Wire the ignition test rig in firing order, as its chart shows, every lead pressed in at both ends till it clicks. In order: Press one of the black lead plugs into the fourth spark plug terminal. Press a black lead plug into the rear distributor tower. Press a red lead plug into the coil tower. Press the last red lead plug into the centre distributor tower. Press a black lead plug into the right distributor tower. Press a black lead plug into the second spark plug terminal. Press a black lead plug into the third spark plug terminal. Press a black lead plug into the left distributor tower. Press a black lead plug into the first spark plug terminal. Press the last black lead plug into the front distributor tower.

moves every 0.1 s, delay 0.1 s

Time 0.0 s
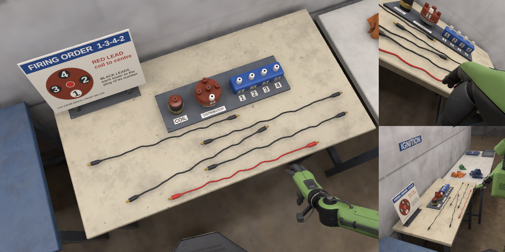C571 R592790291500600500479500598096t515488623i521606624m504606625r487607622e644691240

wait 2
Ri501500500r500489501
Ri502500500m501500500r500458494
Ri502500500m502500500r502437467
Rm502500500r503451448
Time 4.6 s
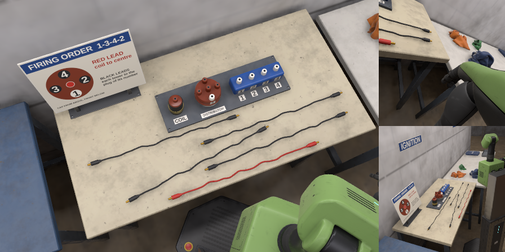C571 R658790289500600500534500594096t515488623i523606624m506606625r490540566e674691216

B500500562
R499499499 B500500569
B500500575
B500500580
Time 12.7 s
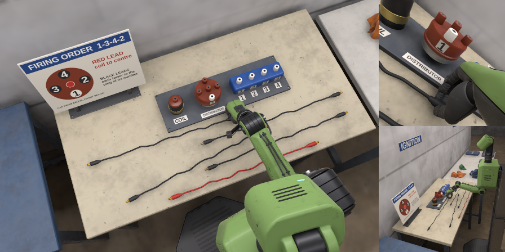C571 R542807362505600500467501594009t516535624i523560625m509560624r490540559e588772279

R511480503507501502500t504530486i498485494m497485493r500501498
R520470509513503505500t503528487m498486493r500501499
R528467515517505507500i498485494r500501499
R533468523518506511500t503527488i498486495r500501499
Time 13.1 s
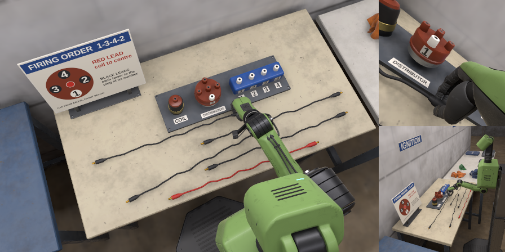C571 R548799365501599513470488595010t515535624i523560625m506560625r490542556e595771278

R535470531518505514500m499486494
R534474536516503517500
R534477540512500520500
R536479541508497522500
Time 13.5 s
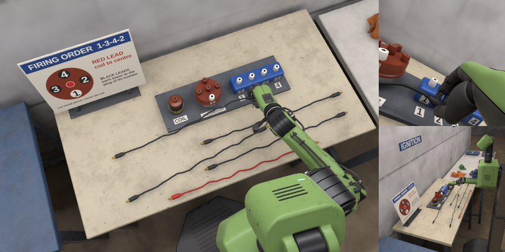C571 R561787378482591536481461590010t515535624i523561625m505560625r490543556e622759283

R538481540503495524500
R537483535498494526500
R534487528494494528500
R532490521492495528500t503526489m500487493
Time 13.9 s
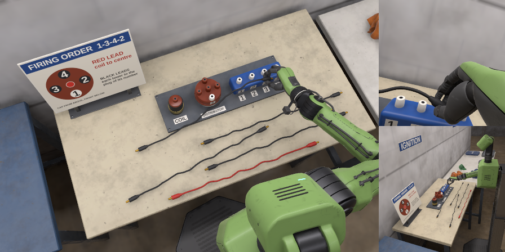C571 R576779393450579536490454588010t515535624i523561625m505560625r490543556e643735296

R533492514490497528500
R533493510488500528500
R532494507487502527500
R527496506487503527500
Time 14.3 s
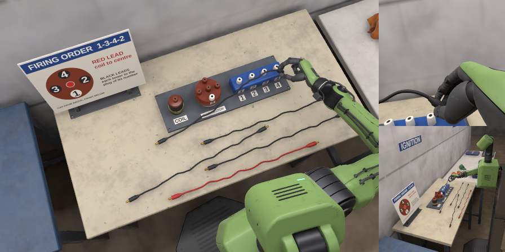C571 R589776398422558524503466594010t515535624i523560625m506560625r490543556e645728301

R522497506488505527500
R513500508489507526500
R503502511491509524500
R494505514494510522500
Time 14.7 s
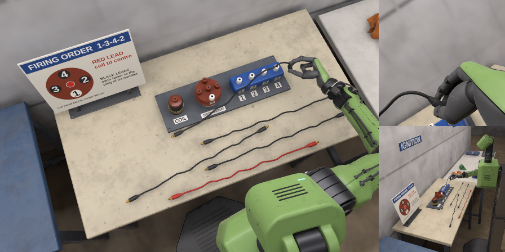C571 R596773401407529523520486597010t515535624i523560625m506560625r490543556e642732302

R488506517496510519500
R484507518497509515500
R484506516498508512500
R490504510499505507500
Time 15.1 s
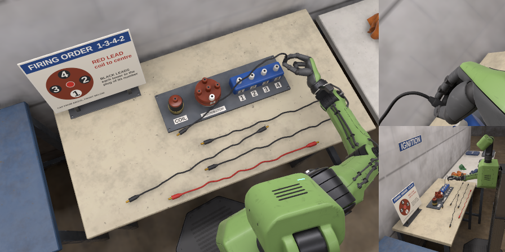C571 R591775408406507534534498594010t515535624i523560625m506560625r490543556e633744302

R496502504
hold
R500500500
hold
